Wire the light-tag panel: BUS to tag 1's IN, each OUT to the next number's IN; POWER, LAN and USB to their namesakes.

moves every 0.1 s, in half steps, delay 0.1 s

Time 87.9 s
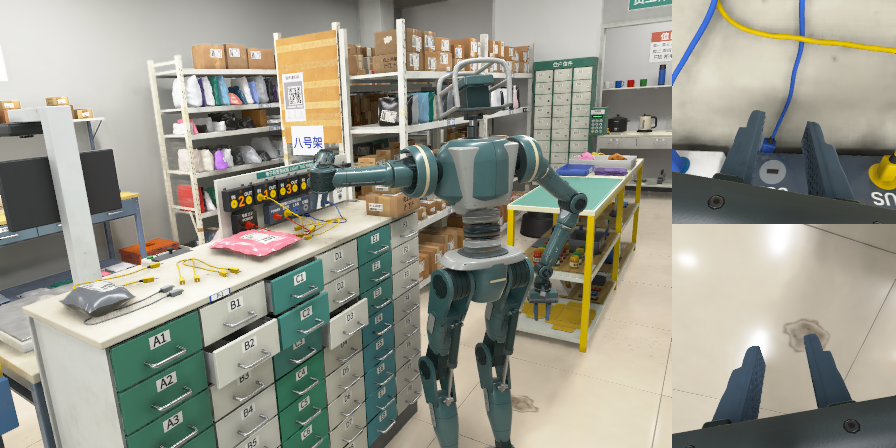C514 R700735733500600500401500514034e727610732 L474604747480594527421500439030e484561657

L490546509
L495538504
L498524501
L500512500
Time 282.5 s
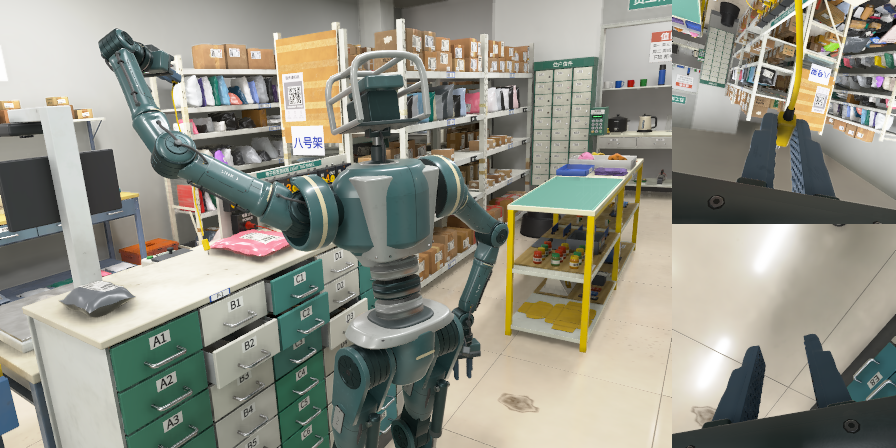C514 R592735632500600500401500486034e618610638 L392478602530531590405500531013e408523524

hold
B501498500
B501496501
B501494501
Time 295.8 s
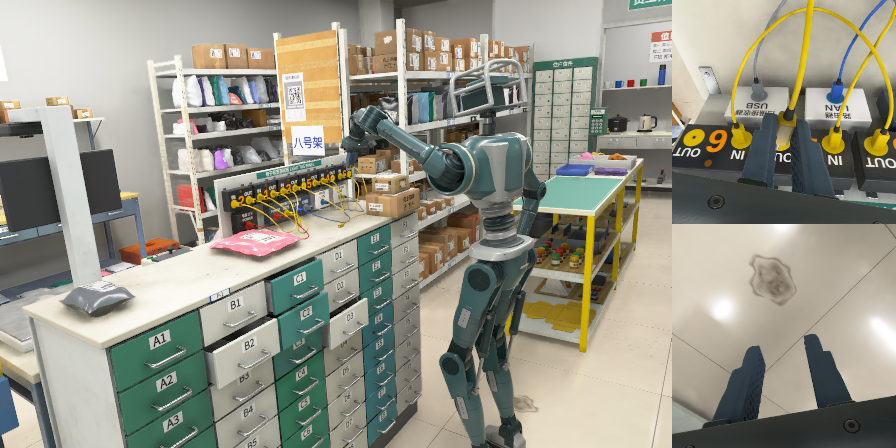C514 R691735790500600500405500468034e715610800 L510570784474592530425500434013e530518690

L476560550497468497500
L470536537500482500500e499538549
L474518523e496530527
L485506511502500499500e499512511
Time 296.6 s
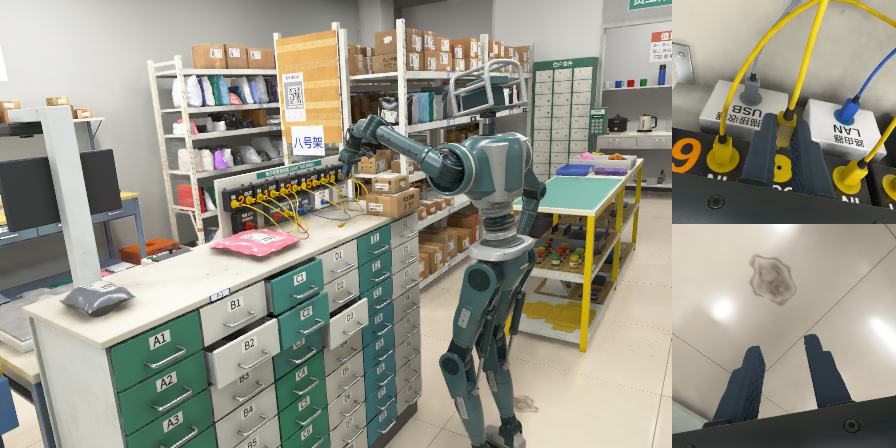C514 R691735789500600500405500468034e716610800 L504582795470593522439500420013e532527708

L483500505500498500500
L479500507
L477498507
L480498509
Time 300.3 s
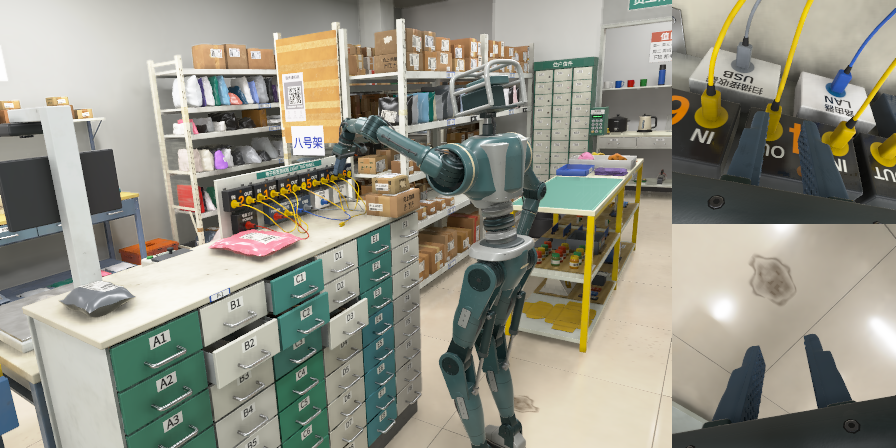C514 R691735790500600500405500468034e716610800 L497575793469593521445500417026e532526708

L499526393498436501500e474498431
L499526398500430500500e477506442
L499526404498428501500e480510452
L500526408498430501500e481514460
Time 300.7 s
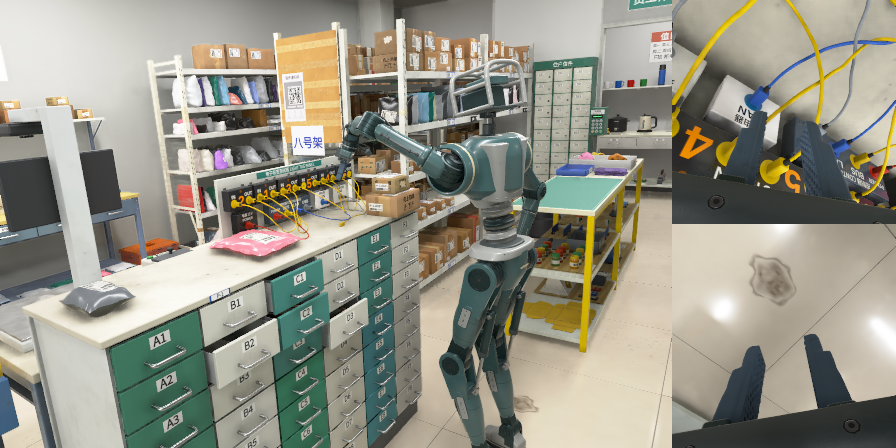C514 R691735789500600500405500468034e716610800 L497579770462593505488501401029e528523693

L502526407498428501500e486508463
L502524409500428500500e492502463
L504524408500428500500e488512457
L504526406498428501503e482526451
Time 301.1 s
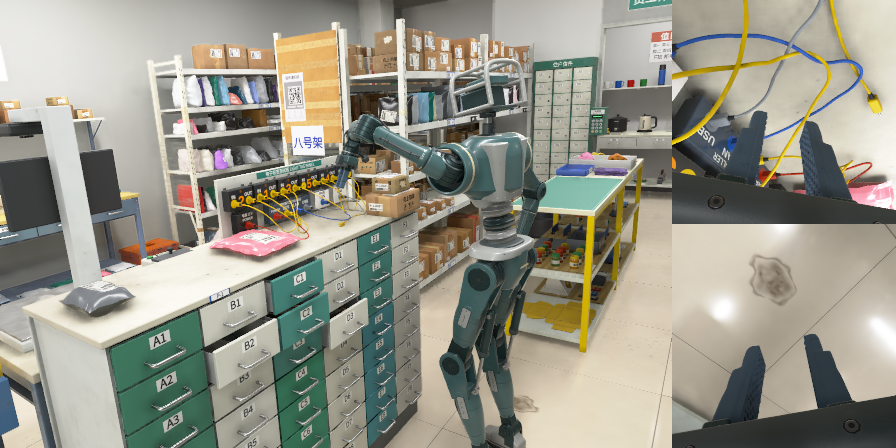C514 R691735789500600500405500468034e715610800 L497585749465593485541501409029e525525683

L504528402498430501500
L504532402500434500500
L507542416500444500500
L505552437497456499500
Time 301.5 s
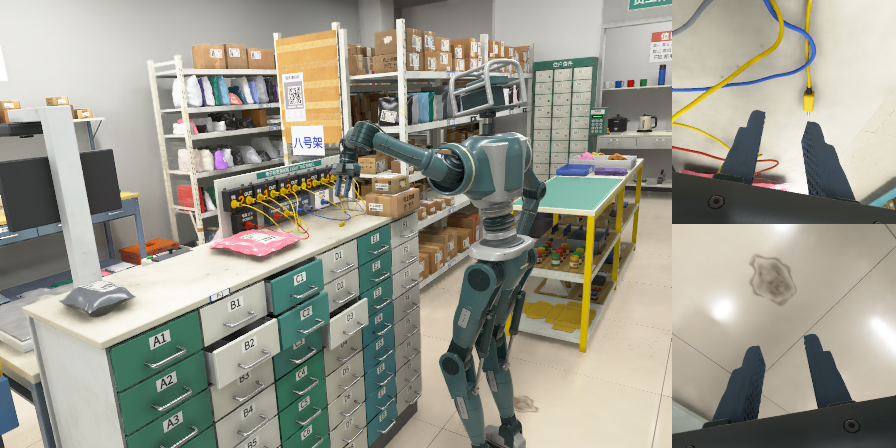C514 R691735790500600500405500468034e715610800 L498591728478593469582501442032e521530671

L502548466497474499500
L500536487500488500500
L501520496
hold
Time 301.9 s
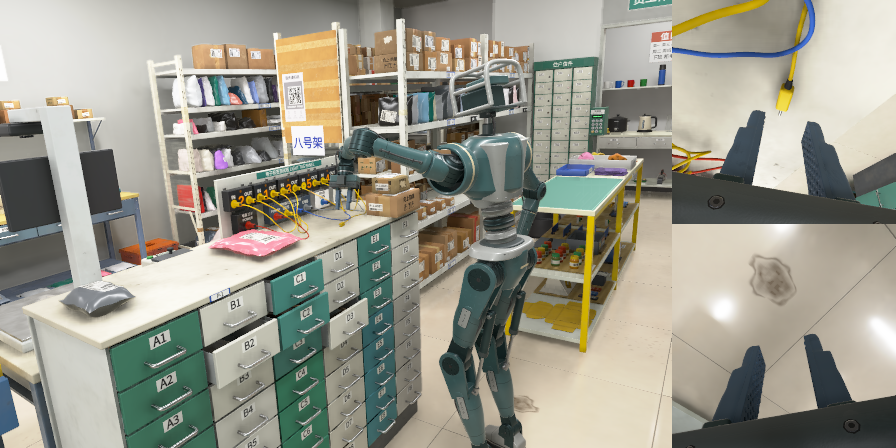C514 R691735789500600500405500468034e716610800 L499601719486592465593500462032e520535666

L501500502
L501500502
hold
hold
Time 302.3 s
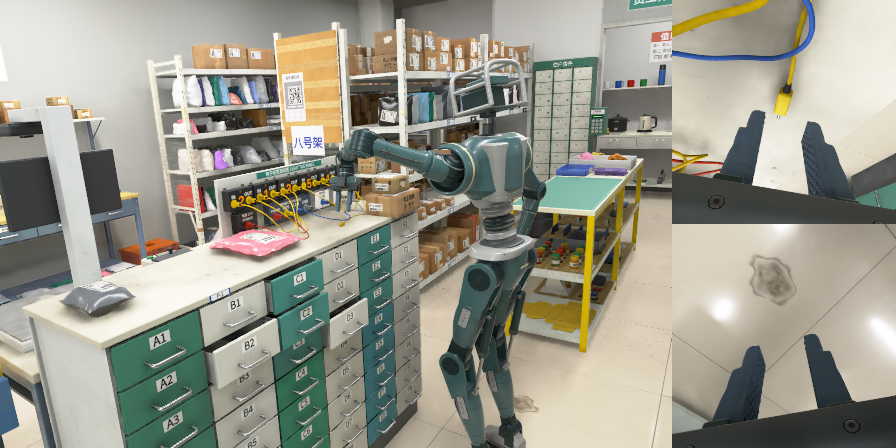C514 R691735789500600500405500468034e716610800 L499602719486592465593500463032e519536666

L495516491500500500496
L493532483500500500491e493526483
L492544482500502500500e491534484
L491548484e491534486
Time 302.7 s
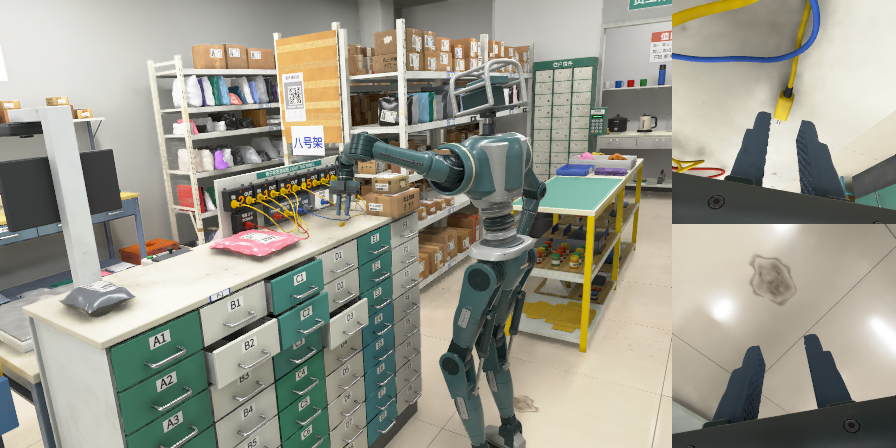C514 R691735790500600500405500468034e715610800 L498607716486592465593500462023e519538664

L495540491e493528492
L499528498e495520497
hold
L500504500
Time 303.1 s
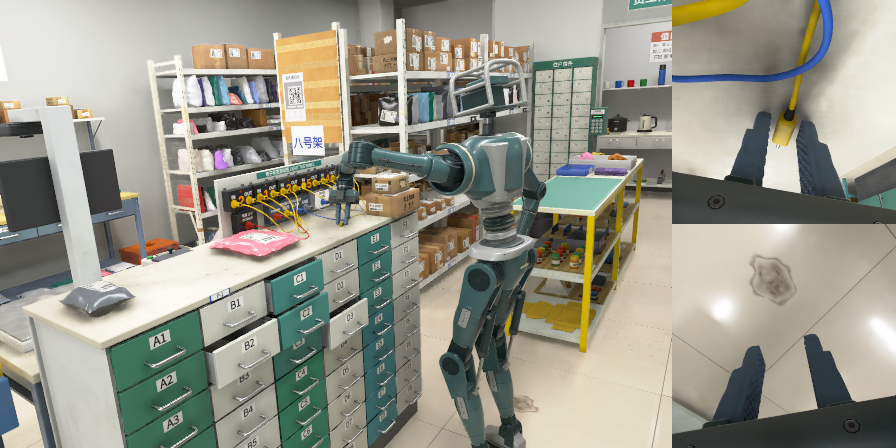C514 R691735789500600500405500468034e715610800 L497615715485592465592500462023e517544662

L500500500
L500500500500500500477
hold
hold
hold
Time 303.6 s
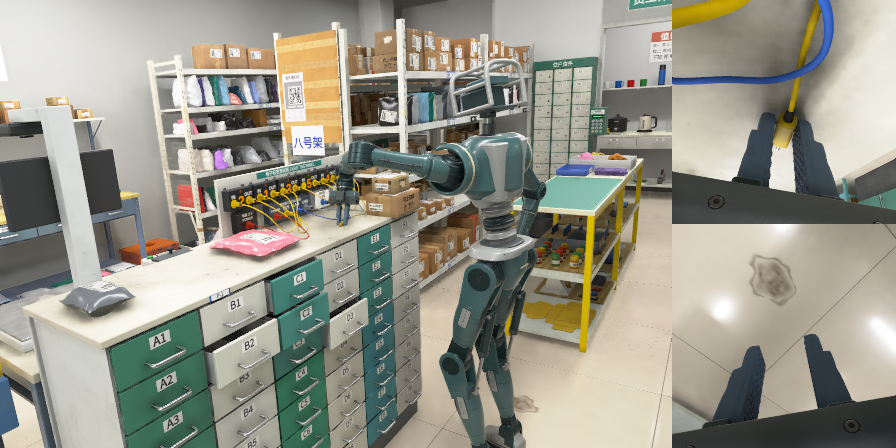C514 R691735789500600500405500468034e715610800 L497615715485592465592500462014e517545662

hold
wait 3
L510488491
L519476481500502500500
L525458473500512500500
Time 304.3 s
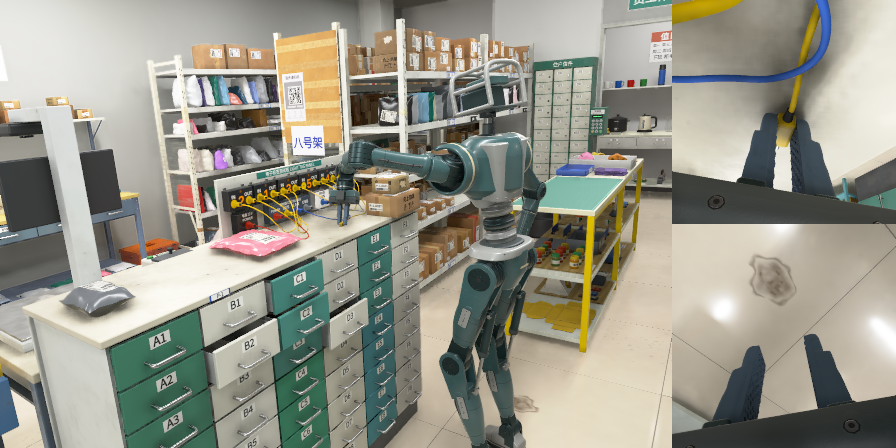C514 R691735790500600500405500468034e715610800 L498614714485592465592500462013e517544661

L526440471500524500500
L522416478499542498500
L513400489499556498500
L503396501498564501500e519476469
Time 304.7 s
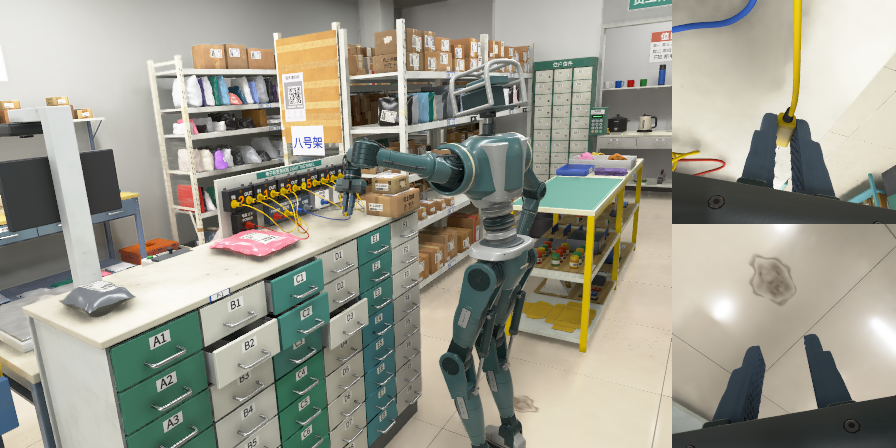C514 R691735789500600500405500468034e715610800 L503601709479593469583500444013e520543651

L494400513498568501500e517474480
L481414533498570501500e510476497
L467434555500570500500e502478514
L457460570500568500500e498480526
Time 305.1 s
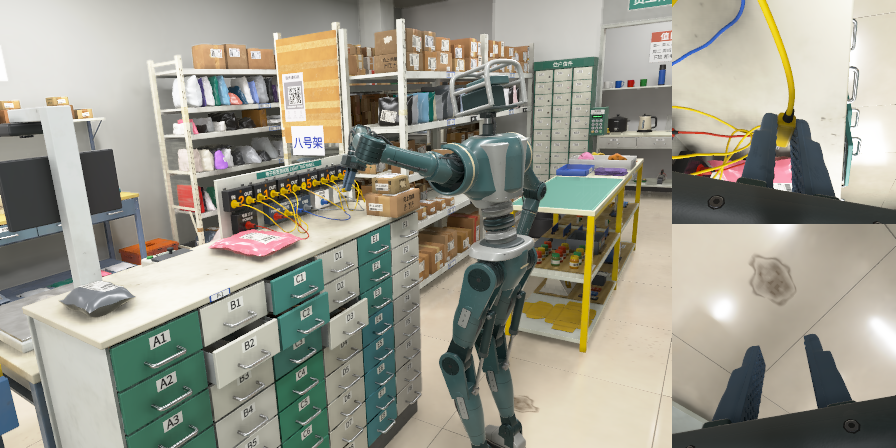C514 R691735789500600500405500468034e716610800 L502579712465592483545500411013e524538646

L453480582500570500500
L449496590500572500500
L448508592500570500500
L448526592503568501500
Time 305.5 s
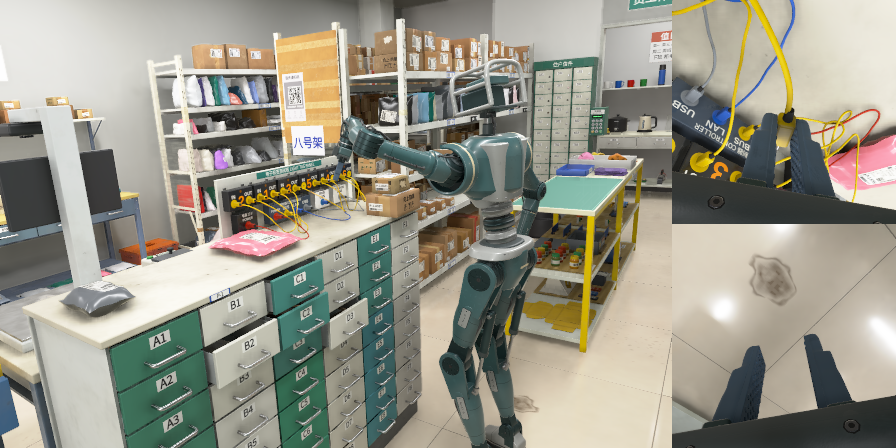C514 R691735789500600500405500468034e716610800 L492573729462592502493500400013e522535654

L449540590503566501500e486512547
L447544578503554501500e487512550
L449538563502538499500
L457526543500522500500
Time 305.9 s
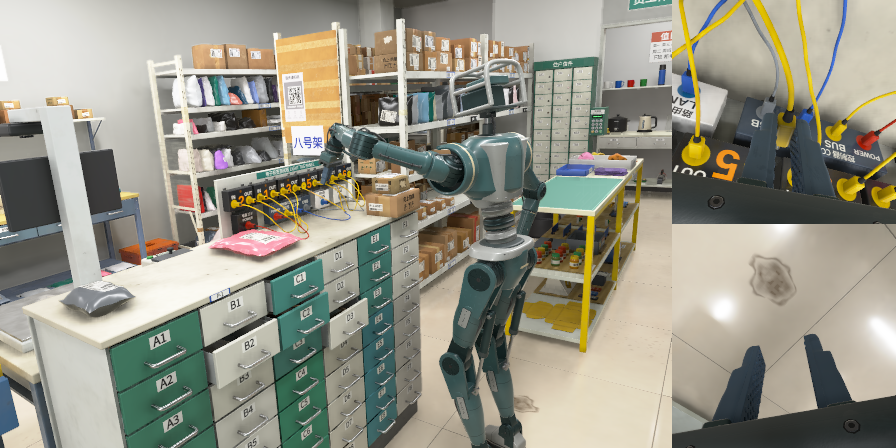C514 R691735789500600500405500468034e715610800 L481579748466592520448500414013e519537665

L467514527
L483506514
hold
hold
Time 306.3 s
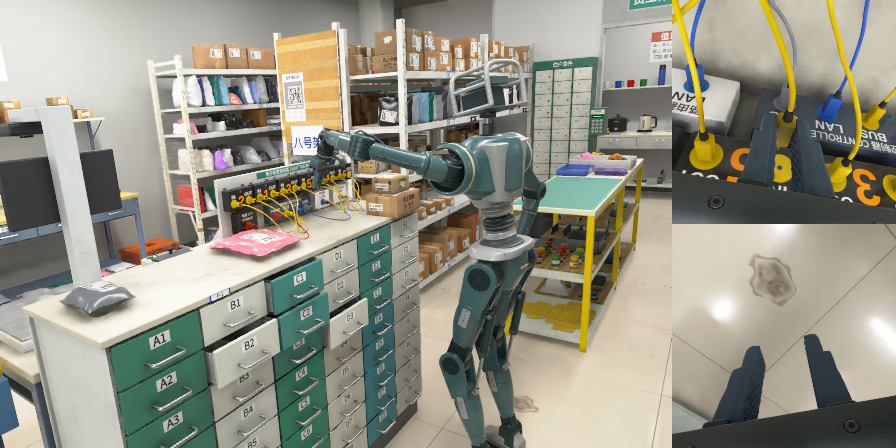C514 R691735789500600500405500468034e716610800 L473583755469592523440500420013e518539672

L499502498
hold
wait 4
L492500501
L482498502503502501500
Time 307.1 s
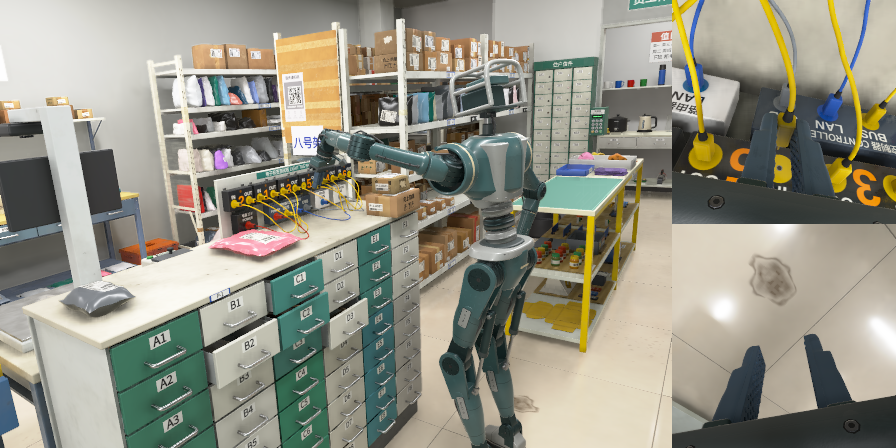C514 R691735789500600500405500468034e716610800 L473583755468592523440500420013e518539672

L477498505
L477498507501500502500
L482496510
L484498509
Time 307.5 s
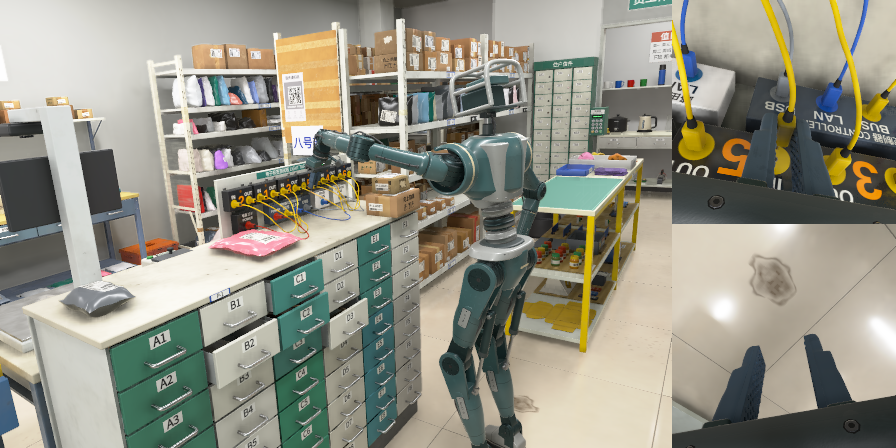C514 R691735789500600500405500468034e716610800 L469583756468592524440500420013e517540674

L486500509
L489500510
L487498513
L481502514
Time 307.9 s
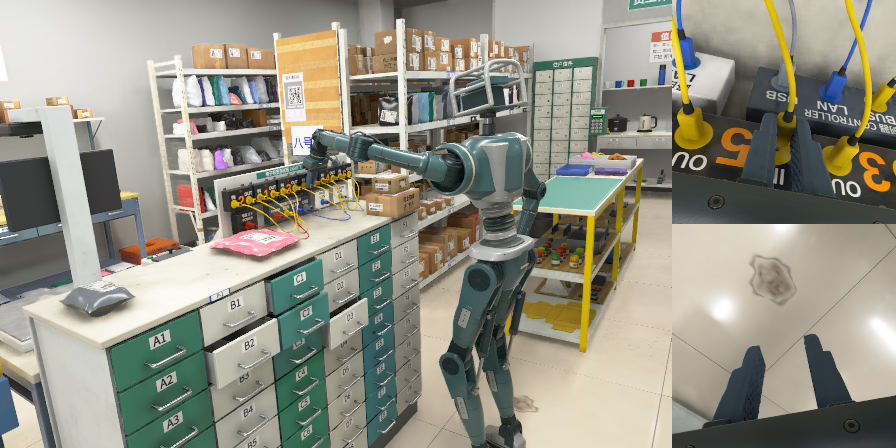C514 R691735789500600500405500468034e716610800 L466582758468591524440500420013e517540678

L476502516503500503500
L473502519504500507500
L469502522507500508500
L471502520
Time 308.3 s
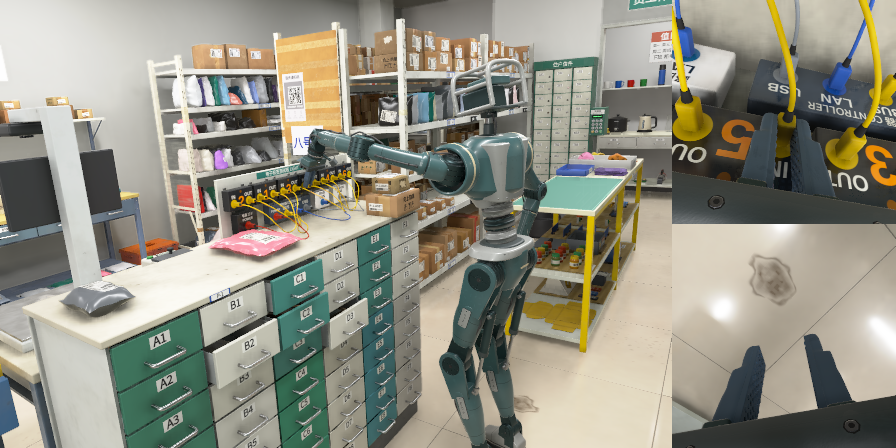C514 R691735789500600500405500468034e716610800 L464582759468591524440500420013e518541682

L469502521
L473502519
L484502509504500505500e501494496
L494502502503500503500e501488489
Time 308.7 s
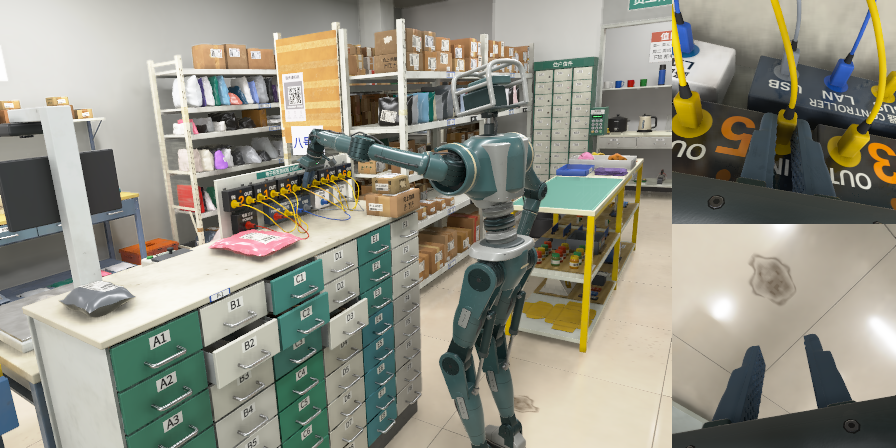C514 R691735789500600500405500468034e716610800 L463582760468591524440500420013e518541683

L496502501e499496490
hold
L495500504501500502500
hold
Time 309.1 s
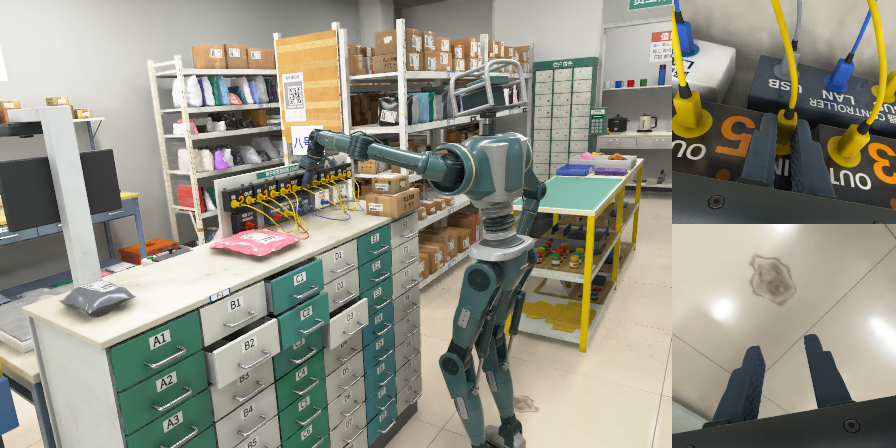C514 R691735789500600500405500468034e716610800 L463582760467591525440500420013e518540681

hold
L500502500
L501502497
L500500500
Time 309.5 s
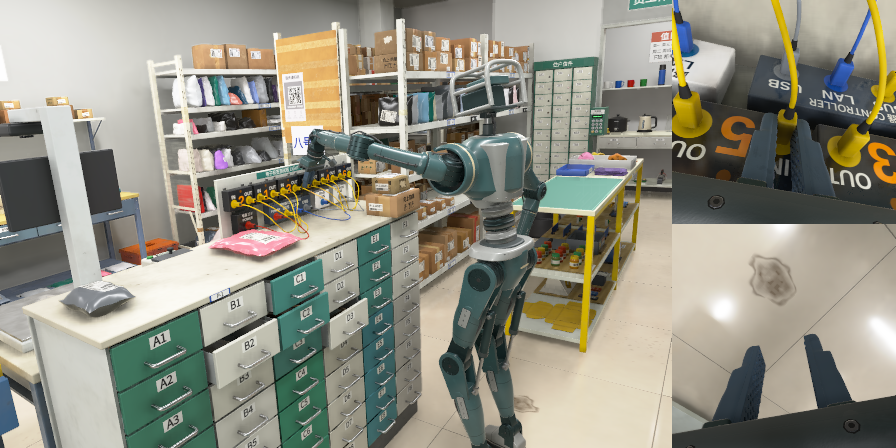C514 R691735789500600500405500468034e716610800 L463582760467591525440500420013e518540681

L497500503499500498513
hold
L500502500
hold
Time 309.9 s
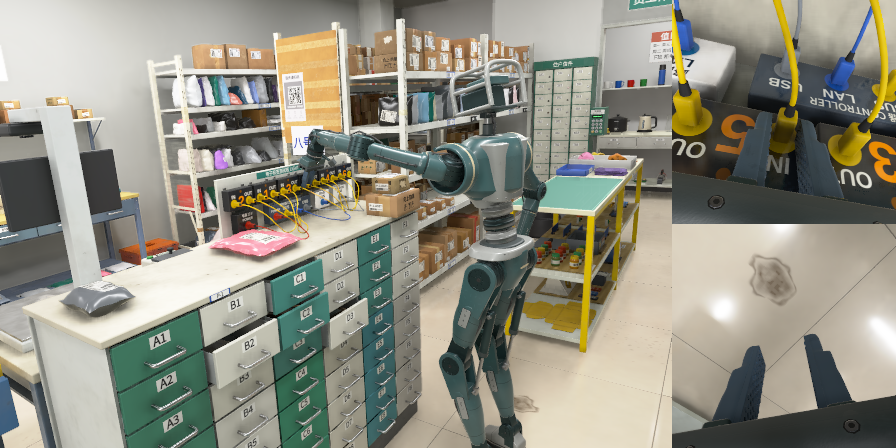C514 R691735789500600500405500468034e716610800 L463582760467591525440500420025e518540682

hold
hold
hold
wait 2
L507486496
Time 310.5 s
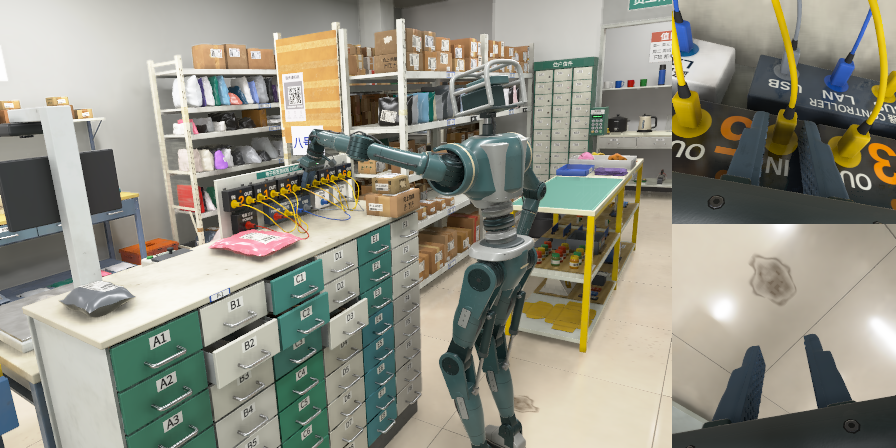C514 R691735789500600500405500468034e716610800 L463583760467591525440500420026e518540681

L516472491
L529462486
L547458483500500500509
L573466485
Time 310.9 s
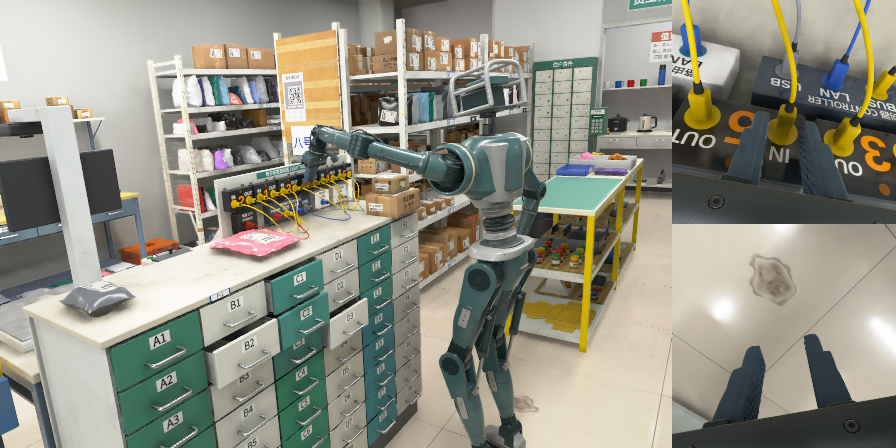C514 R691735789500600500405500468034e716610800 L467577758467591525440500420026e518538678

L599480487497500499515e509476462
L612490489497500497500e510476467
L615496491496500495508
L615500491496498495500
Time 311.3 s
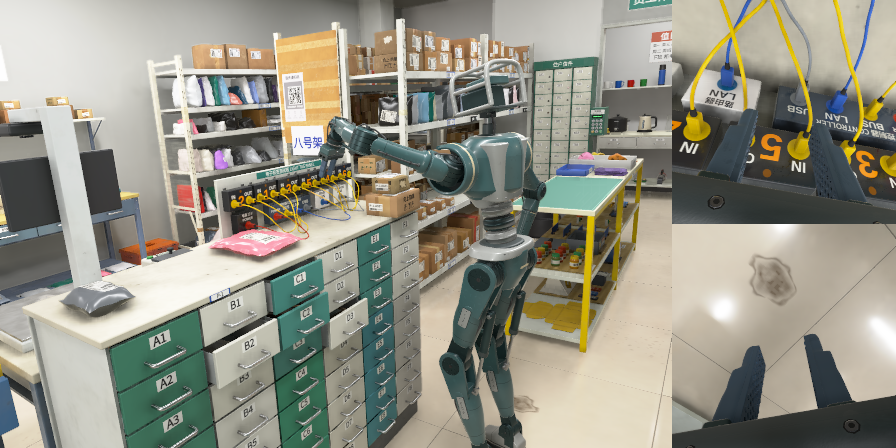C514 R691735789500600500405500468034e716610800 L487572755467591524440500420043e520533669

L615500492498498494509
L616500494496500495500e510478499
L618500494496500495508e513472508
L618500494496500495500e513472515
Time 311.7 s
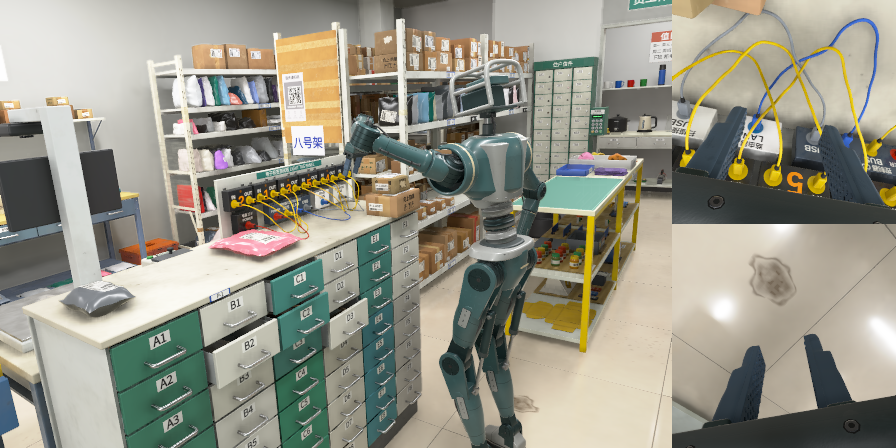C514 R691735789500600500405500468034e716610800 L512572754470593522440500420060e522530667

L617500492496500495509
L615498492496500495500
L615498492496500495508
L615498492496498495500e525460538
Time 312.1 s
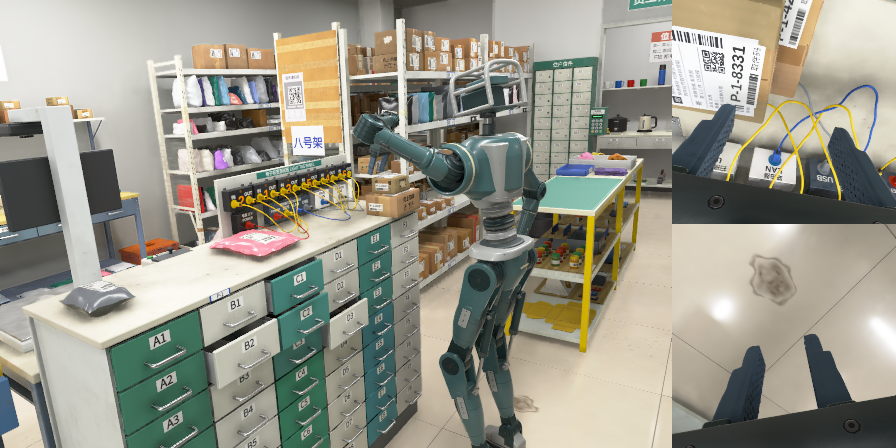C514 R691735789500600500405500468034e716610800 L538572752473594520441499420077e525523672

L613500493498498494506e531458543
L604500496499500496500e532462542
L589500497499500496500e532468540
L566498496
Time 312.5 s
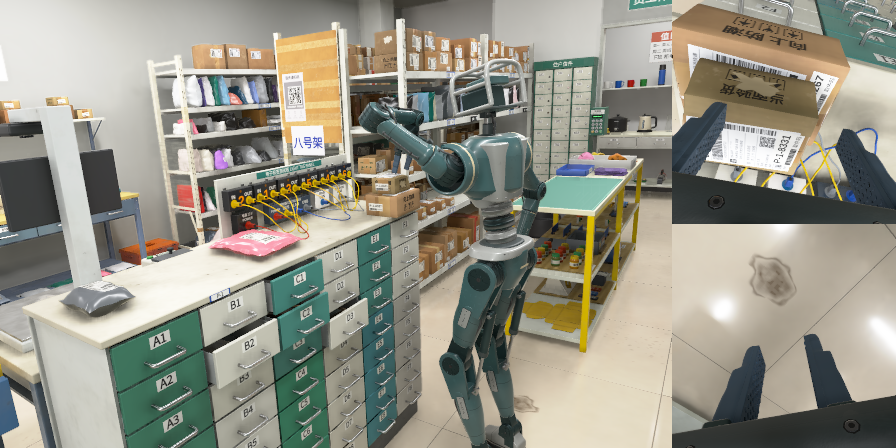C514 R691735789500600500405500468034e716610800 L563571751475595518441500419090e531514681

L541498497
L521500500
hold
hold
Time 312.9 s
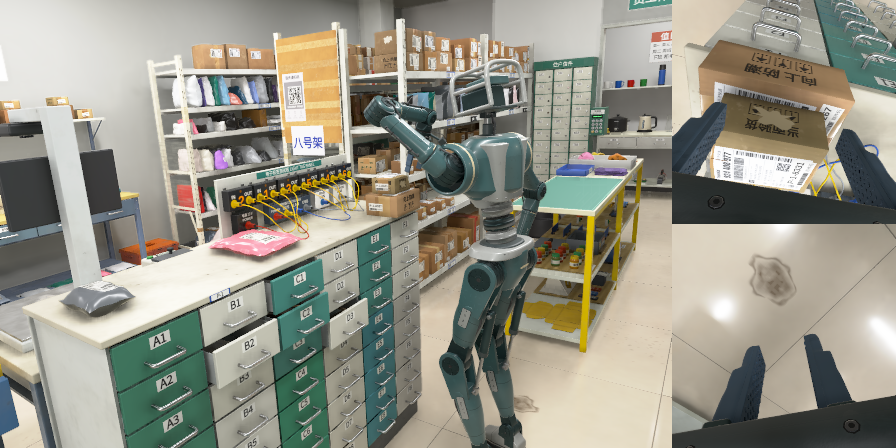C514 R691735789500600500405500468034e716610800 L573571750476595518441500419090e536511685

hold
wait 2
L499498503
hold
L500500500
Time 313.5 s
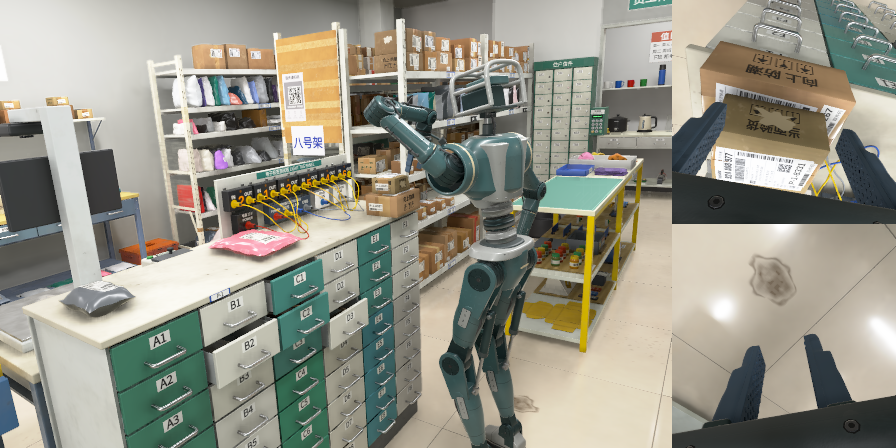C514 R691735789500600500405500468034e716610800 L573571750476595518441500419090e535511685

hold
hold
L500522500
L500546500497500499500
L500566500
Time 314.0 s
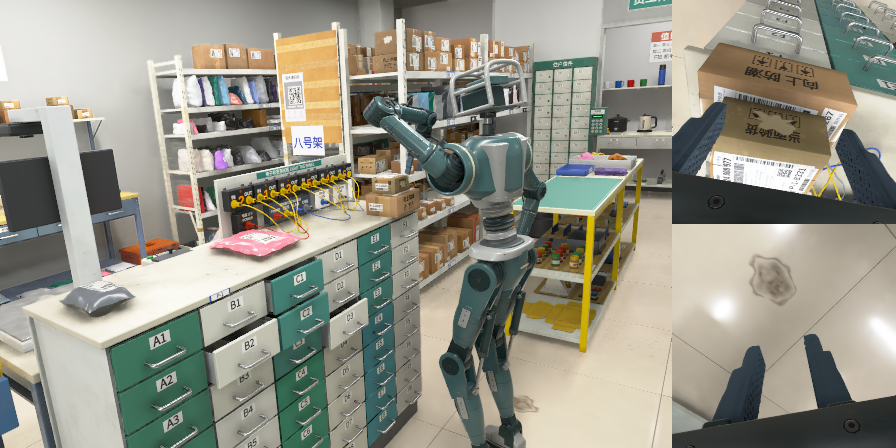C514 R691735789500600500405500468034e716610800 L573575750476596517441500419090e535511686

L502580499500500500500e492516528
L501586497e493518532
L501586497e493522536
L500578500e493524536
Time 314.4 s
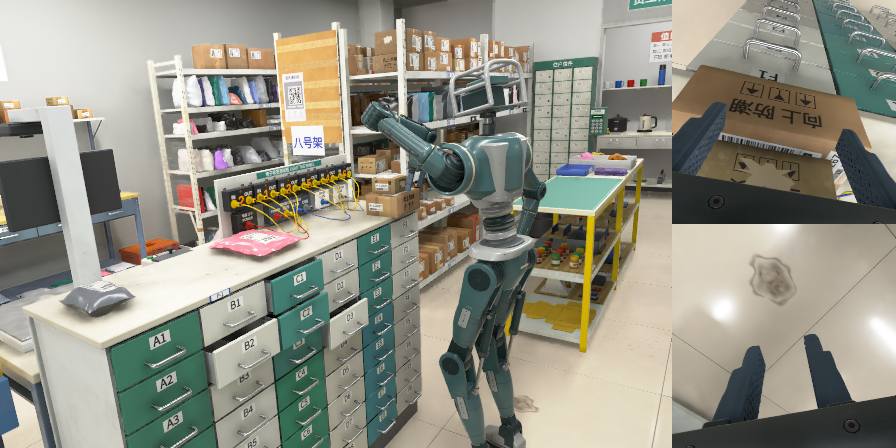C514 R691735789500600500405500468034e716610800 L573592750476596517441500419090e533515692

L497566503e493524532
L488544508
L478524516
L471510522
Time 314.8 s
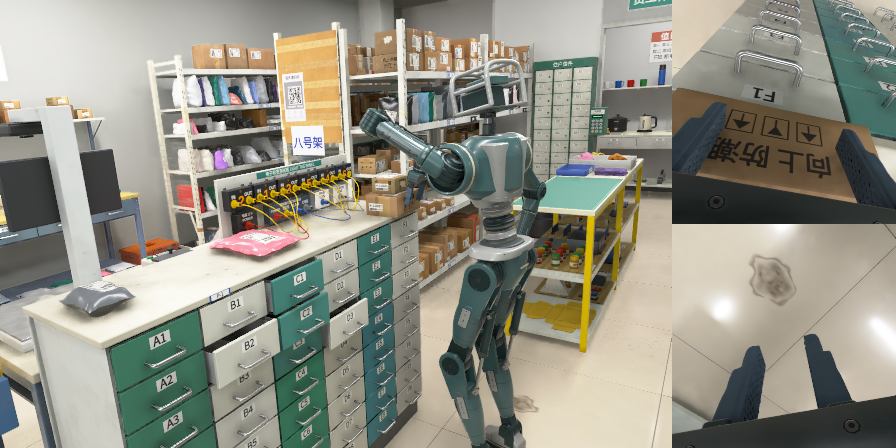C514 R691735789500600500405500468034e716610800 L571605752476596517441500419090e532520699

L469502522
L464500526
L464500526
L466500526
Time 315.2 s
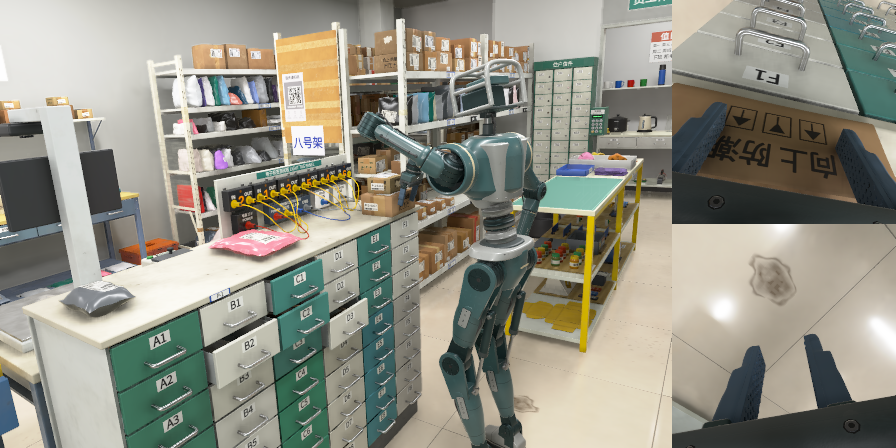C514 R691735789500600500405500468034e716610800 L564606757477596517441500419090e529523698

L466500526
L466500526e497504497
L466500526e497502497
L466500526
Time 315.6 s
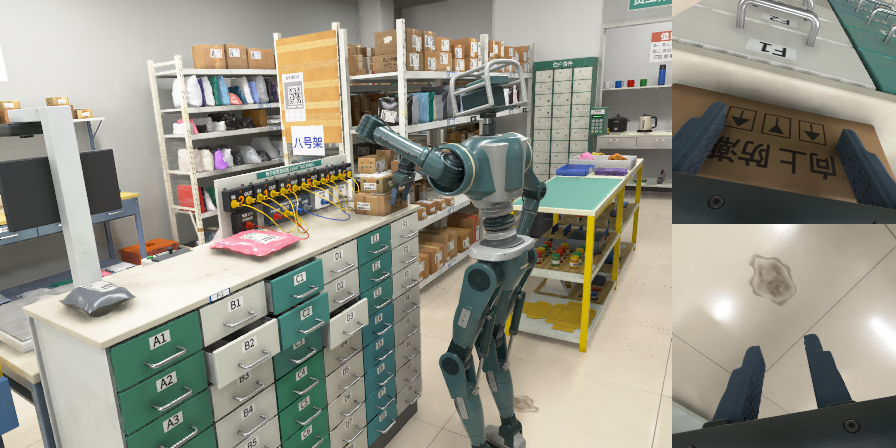C514 R691735789500600500405500468034e716610800 L557606762477596517441500419090e528526697

L466500526
L466500524
L466500526
L466500526
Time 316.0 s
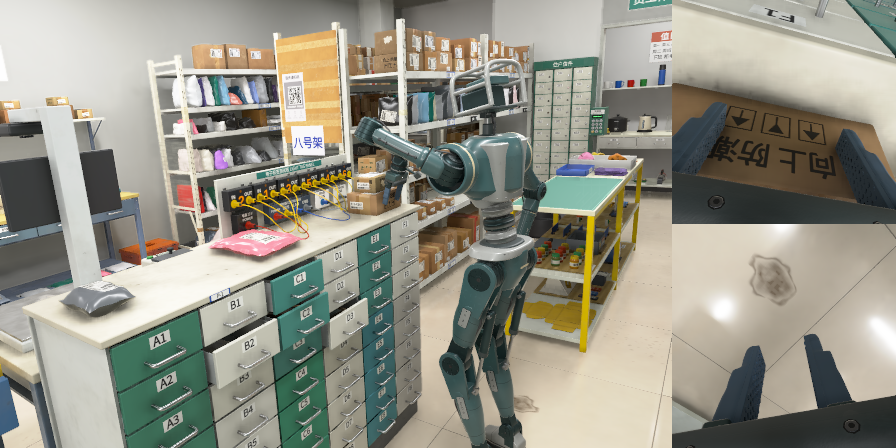C514 R691735789500600500405500468034e716610800 L550606767477596517441500419090e526527697

L466500526
L466500526
L466500526e500504506
L467502523e500504506
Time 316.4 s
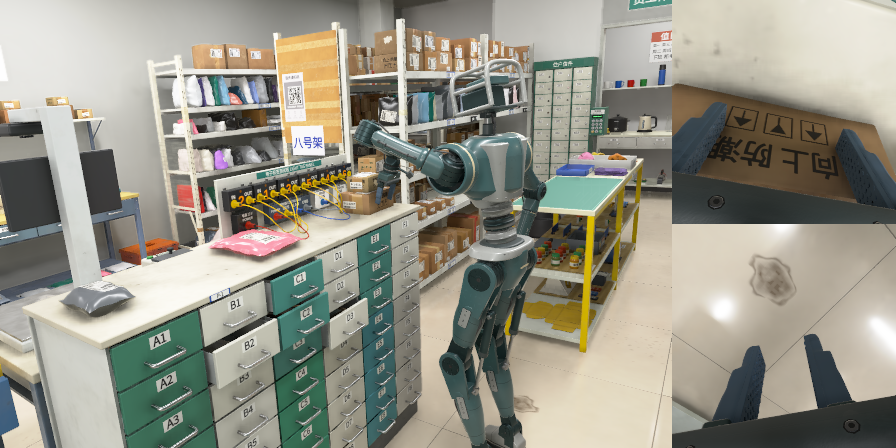C514 R691735789500600500405500468034e716610800 L543606772476596517442500419090e526530698

L473500519e499504504
L490498507
L506496498
L516496491
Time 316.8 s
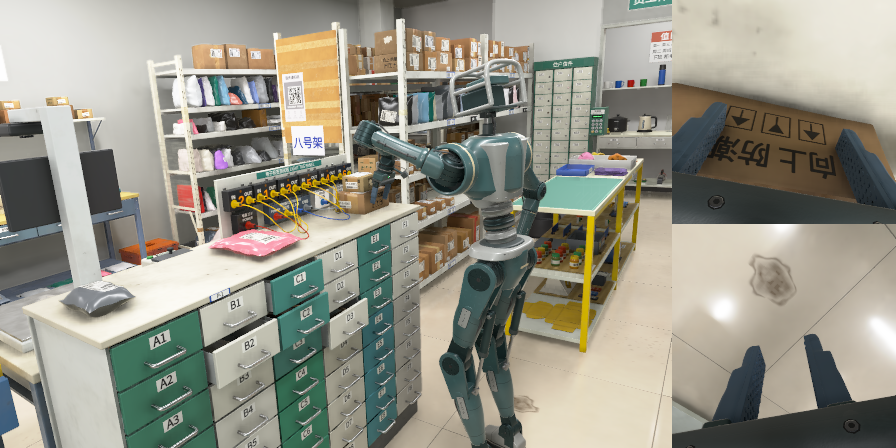C514 R691735789500600500405500468034e715610800 L539605775476596517441500419090e525530699

L519496488
L517494488
L513496489
L506498494
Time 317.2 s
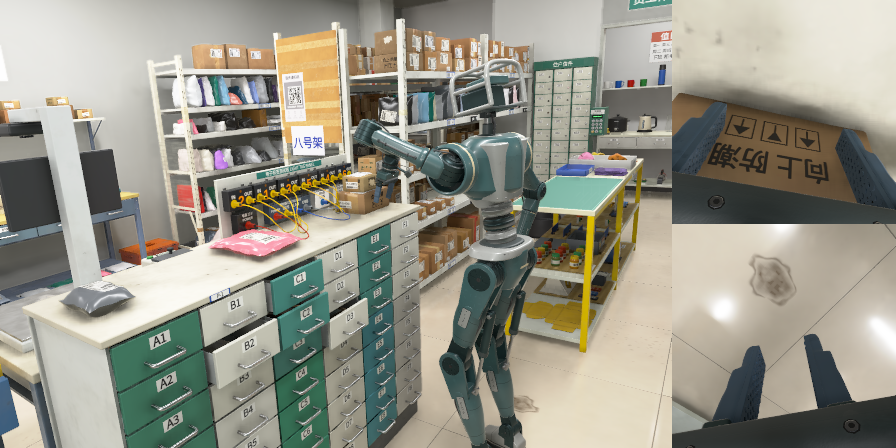C514 R691735789500600500405500468034e715610800 L542604773476596517441500419090e526529698

hold
hold
L508484493
L519464488
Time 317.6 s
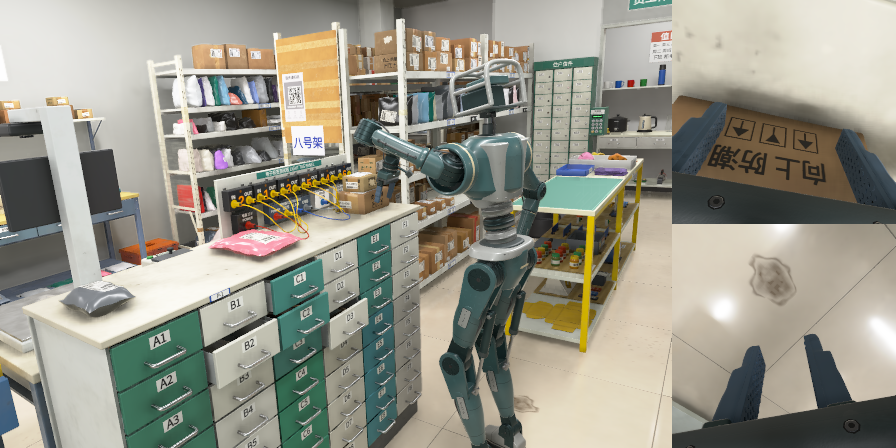C514 R691735789500600500405500468034e715610800 L543604772476596517441500419090e526529698

L527440481499500498500
L533422477e517460474
L534412474e520456471
L532406475e521460472
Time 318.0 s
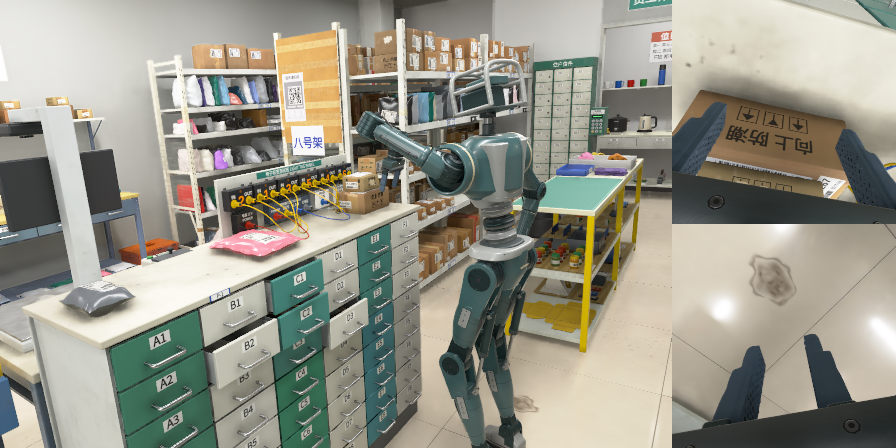C514 R691735789500600500405500468034e716610800 L549589767477596517441500419090e528523693

L529410478497500499500e519464475
L526418481e519468479
L519438486500500500500
L511462490501500502500
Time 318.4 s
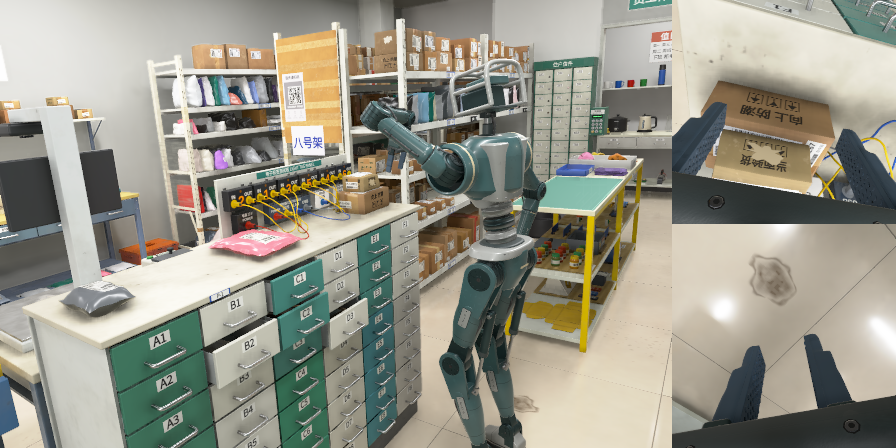C514 R691735790500600500405500468034e716610800 L556570763477596517441500419090e532515688

L505482496501500502500
hold
hold
hold
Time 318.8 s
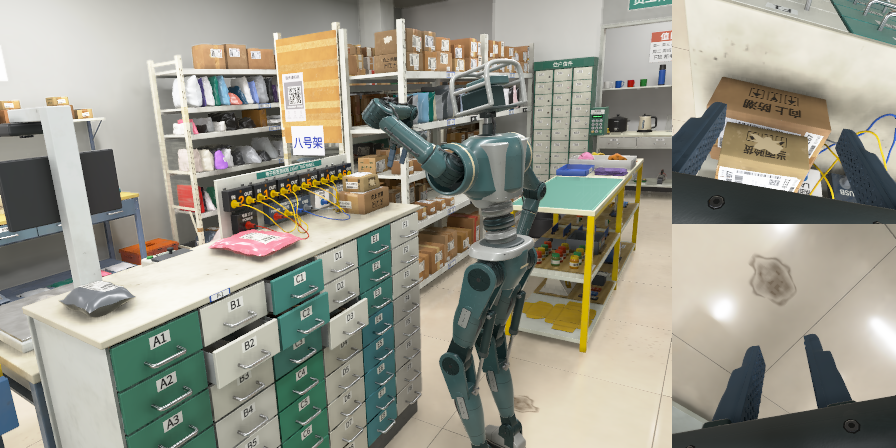C514 R691735789500600500405500468034e715610800 L557567762476596517441500419090e534513686

hold
hold
hold
hold
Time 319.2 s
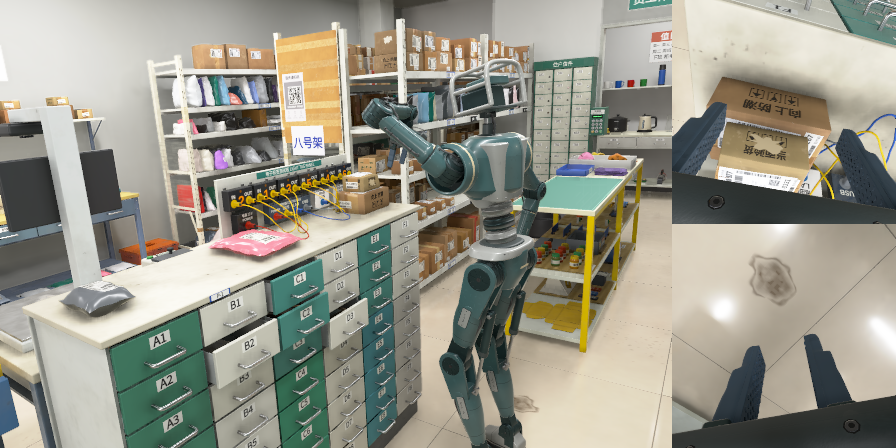C514 R691735789500600500405500468034e715610800 L557567762476596517441500419090e534513686

hold
hold
hold
hold
